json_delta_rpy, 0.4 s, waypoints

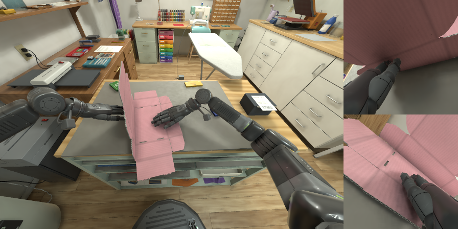R 512 -87 -25, 1 21 -98, -5 98 21, 30, tips 55 104 74, 27 144 95, 4 155 100, -18 145 97, -39 120 88. L 502 203 44, 0 0 -100, -53 85 0, 26, tips 55 -104 74, 27 -143 97, 6 -147 109, -18 -145 97, -39 -118 91. Base. Head -9 39. Camera 154 -12 467, 66 -12 -74, -16 -99 3

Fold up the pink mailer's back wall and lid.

{"right": {"position": {"x": -2.9, "y": -5.6, "z": 0.0}, "rotation": {"roll": -4.1, "pitch": 0.7, "yaw": -2.0}, "grip": 0.13, "thumb": {"thumb_x": 0.1, "thumb_y": 0.0, "thumb_z": -0.1}, "index": {"index_x": -0.1, "index_y": -4.5, "index_z": 5.7}, "middle": {"middle_x": 0.0, "middle_y": -23.0, "middle_z": 20.0}, "ring": {"ring_x": 0.1, "ring_y": -4.9, "ring_z": 5.3}, "little": {"little_x": -0.1, "little_y": 1.6, "little_z": -2.8}}, "left": {"position": {"x": 52.5, "y": 11.9, "z": -40.0}, "rotation": {"roll": -0.1, "pitch": -0.1, "yaw": 0.2}, "grip": 0.30, "thumb": {"thumb_x": -0.2, "thumb_y": -0.1, "thumb_z": 0.1}, "index": {"index_x": -0.1, "index_y": -0.9, "index_z": -0.8}, "middle": {"middle_x": -2.0, "middle_y": -6.0, "middle_z": -6.0}, "ring": {"ring_x": 0.1, "ring_y": 0.8, "ring_z": 0.4}, "little": {"little_x": -1.0, "little_y": -4.5, "little_z": -5.6}}, "base": {"forward": -0.3, "left": -0.4, "turn_left": 0.0}}
